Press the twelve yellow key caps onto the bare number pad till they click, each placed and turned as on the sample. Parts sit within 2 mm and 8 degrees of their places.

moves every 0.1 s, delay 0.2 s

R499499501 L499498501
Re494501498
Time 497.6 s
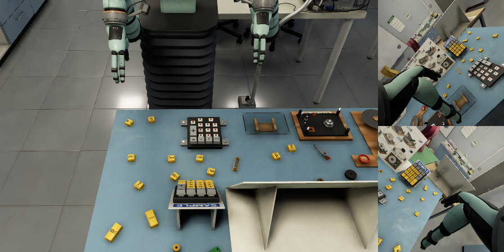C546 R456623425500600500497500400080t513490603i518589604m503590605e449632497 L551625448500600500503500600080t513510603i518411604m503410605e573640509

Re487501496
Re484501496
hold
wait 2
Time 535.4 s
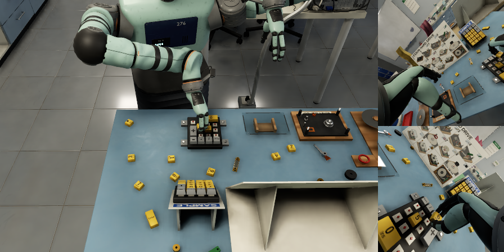C546 R511674421502600496520496402017t513524604i518554605m503553606e439602421 L562625452500600500476500597080t513510603i518411604m503410605e612602520

R499508506501508500500
R499505503501504501500
hold
hold
hold
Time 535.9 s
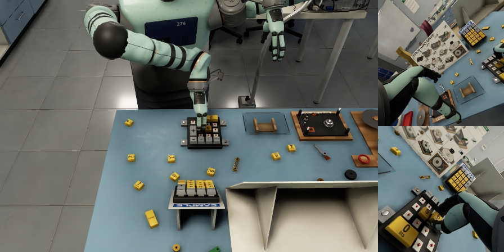C546 R511679425500600496500496400017t513524604i518554605m503553606e451600424 L562625452500600500476500597080t513510603i518411604m503410605e612602520

hold
hold
R499501500500498500500i500494498m500495497
R499504501500497499500
R499505501500498499500
R499504501500499500500
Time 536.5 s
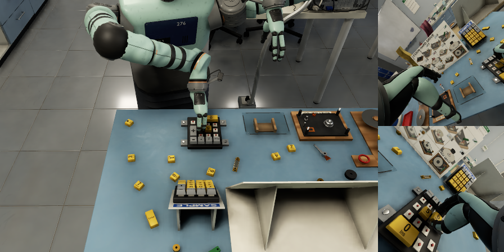C546 R511680425500600496502496400016t513524604i518554605m503553605e451600424 L562625452500600500476500597080t513510603i518411604m503410605e612602520

R499503501
R499503501
R499503501
R499502501
hold
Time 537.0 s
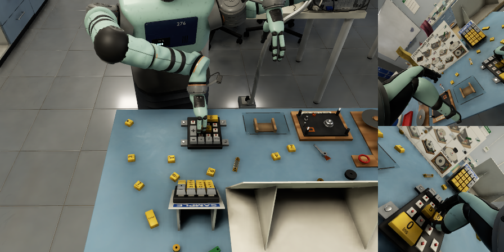C546 R511683425500600496504496400017t513524604i518554605m503553605e451603424 L562625452500600500476500597080t513510603i518411604m503410605e612602520

hold
R499499501t500505499i500497499m500498499
R499498501t500499500i500499500m500499500
R499497501i500501500m500501500
Rt500498500i500502500m500502500
R499496501t500498500i500502500m500502500
R499494501t500497500i500503500m500503500
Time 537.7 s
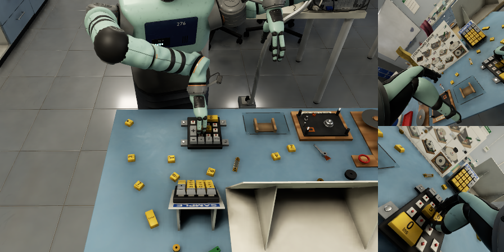C546 R511683425500600496504496400019t513522604i518555605m503554605e451603424 L562625452500600500476500597080t513510603i518411604m503410605e612602520

R499491501t500496500i500505500m500506500
R498487500500501500500t500496500
R496484494500505500500
R493483487500510500500i500502500
R488486476500514500500
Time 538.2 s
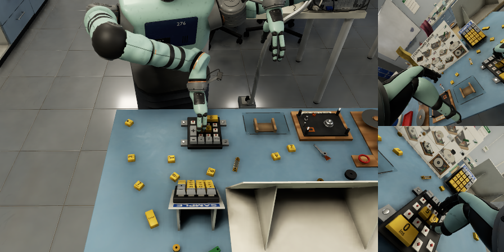C546 R511678425500600496502496400029t512518604i518560605m503560605e450600424 L562625452500600500476500597080t513510603i518411604m503410605e612602520

R485490467499516500500
R483493461499517500500
R481496459500518500500
R480498458500518500500
R481499458499517500500
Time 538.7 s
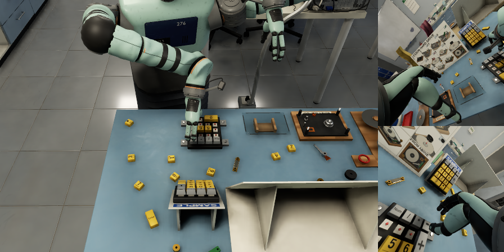C546 R503673408499600496473496404031t512517604i518562605m503561605e445596424 L562625452500600500476500597080t513510603i518411604m503410605e612602520

R481502458499517500500
R482505461500516500500
R485510467499515500500
R489514475499513500500
R493514486499509500500
